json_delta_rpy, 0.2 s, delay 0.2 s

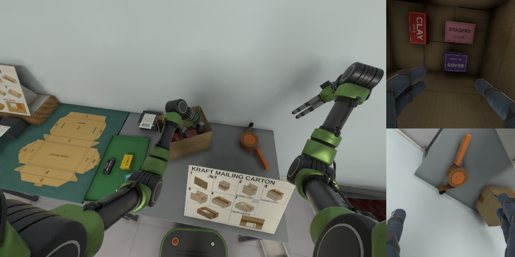R 645 -464 358, 12 36 -92, -65 73 20, 126, tips 0 -75 146, 12 74 147, -12 74 147. L 632 36 150, 1 0 -100, 37 -93 1, 70, tips 0 44 145, 12 -43 147, -12 -43 147. Base. Camera 108 2 908, 59 3 -81, 6 -100 0

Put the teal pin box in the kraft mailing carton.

{"left": {"position": {"x": -22.8, "y": 40.5, "z": 18.9}, "rotation": {"roll": -2.3, "pitch": -0.2, "yaw": 9.0}, "grip": 0.58}}
